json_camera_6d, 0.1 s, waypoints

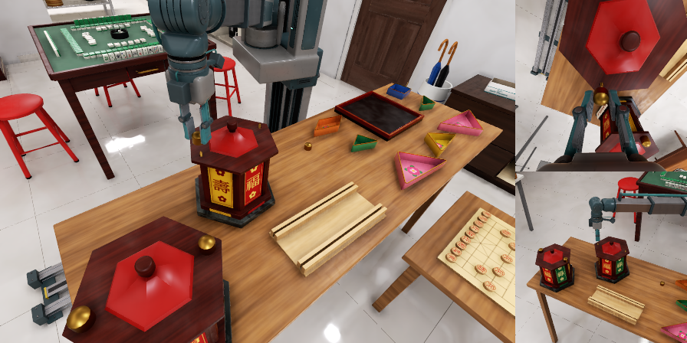R -125 -80 538, -5 72 69, 93 29 -24, 25. Base. Camera 577, 5 -72 -69
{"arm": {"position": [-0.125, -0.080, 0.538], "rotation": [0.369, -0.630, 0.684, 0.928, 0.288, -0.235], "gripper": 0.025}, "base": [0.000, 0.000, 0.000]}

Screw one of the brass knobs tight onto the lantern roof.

{"arm": {"position": [-0.124, -0.075, 0.542], "rotation": [0.369, -0.629, 0.684, 0.928, 0.288, -0.236], "gripper": 0.001}, "base": [0.000, 0.000, 0.000]}
